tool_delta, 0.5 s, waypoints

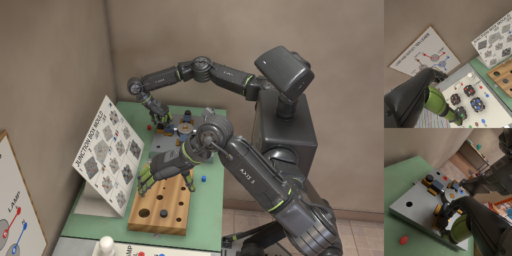R -111 1077 1347, -1 100 -2, 99 1 -11, 35, tips 15 21 124, 24 72 125, 6 72 125, -10 41 66, -21 39 60. L -38 703 630, 0 100 0, 100 0 -9, 96, tips 15 12 123, 21 -106 124, 4 -106 125, -13 -107 122, -28 -104 102. Base. Camera 1173, 2 63 77, 100 -3 0

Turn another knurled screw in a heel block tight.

R501500499498502378501t500500500m500500500r500500500l501500499 L500500500500500500500 B500500500
